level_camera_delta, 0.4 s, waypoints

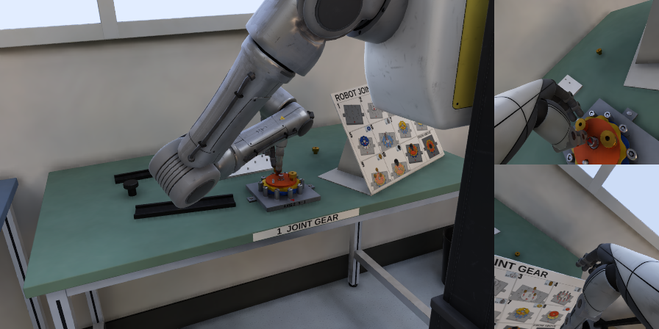R 501 161 1270, 0 100 0, -35 0 94, 104, tips 9 -10 133, 25 112 135, 7 113 135, -11 113 131. L 65 435 1078, 1 100 -1, 8 -1 -100, 24, tips 15 -31 134, 26 -71 135, 7 -71 135, -11 -43 71. Base. Camera 514, -2 37 93, 100 5 0

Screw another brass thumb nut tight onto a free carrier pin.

R501500500t500500500i500500500r500500500 L502500501500412502499t500500500i500501500r500500500 B500500500
